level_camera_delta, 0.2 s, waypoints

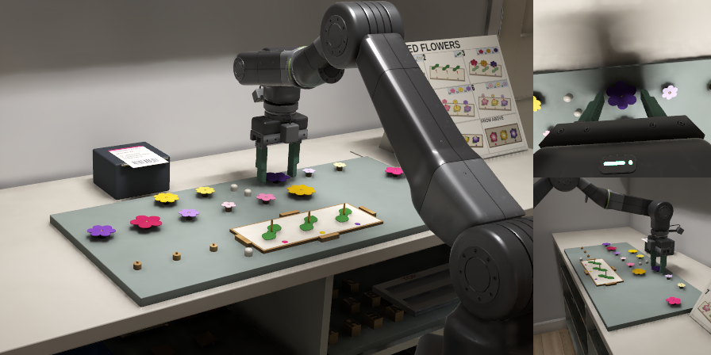R 50 560 1589, 0 100 0, 82 0 57, 66. Base. Camera 597, 2 34 94, 100 -5 0

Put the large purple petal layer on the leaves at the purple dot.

R500500500500500500483 B500500500
